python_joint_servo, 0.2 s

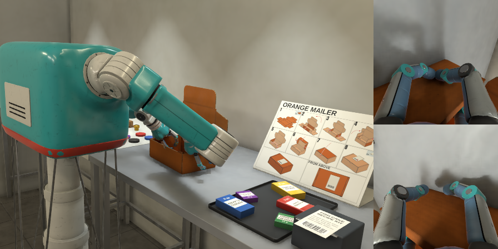R joints 41 37 -57 111 -157 90 125, 475 -183 31, 52 -9 -85, -45 81 -37, 36, tips 0 -23 123, 24 0 123, 0 26 124, -25 0 123. L joints 50 26 -63 96 21 -73 -70, 528 60 32, 61 -14 -78, 69 59 43, 11, tips 0 8 115, 10 0 116, 0 -16 120, -16 0 120. Torso joints 508. Base. Camera -454 -991 448, 70 68 -21, 71 -71 4
right.servo_j([0.716, 0.653, -0.995, 1.942, -2.741, 1.574, 2.174])
right.gripper.move(0.036)
right.move_thumb(0.000, -0.023, 0.123)
right.move_index(0.024, 0.000, 0.123)
right.move_middle(0.000, 0.026, 0.124)
right.move_ring(-0.025, 0.000, 0.123)
left.servo_j([0.874, 0.449, -1.105, 1.667, 0.373, -1.266, -1.225])
left.gripper.move(0.011)
left.move_thumb(0.000, 0.008, 0.115)
left.move_index(0.010, 0.000, 0.116)
left.move_middle(0.000, -0.016, 0.120)
left.move_ring(-0.016, 0.000, 0.120)
torso.move(0.508)
base.move(0.000, 0.000, 0.000)

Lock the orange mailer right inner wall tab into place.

right.servo_j([0.710, 0.671, -0.997, 1.965, -2.781, 1.553, 2.179])
right.gripper.move(0.033)
right.move_middle(0.000, 0.023, 0.123)
right.move_ring(-0.020, 0.000, 0.123)
left.servo_j([0.868, 0.444, -1.112, 1.661, 0.347, -1.266, -1.210])
left.gripper.move(0.000)
left.move_thumb(0.000, -0.005, 0.105)
left.move_index(-0.016, 0.000, 0.094)
left.move_middle(0.000, 0.018, 0.090)
left.move_ring(0.016, 0.000, 0.092)
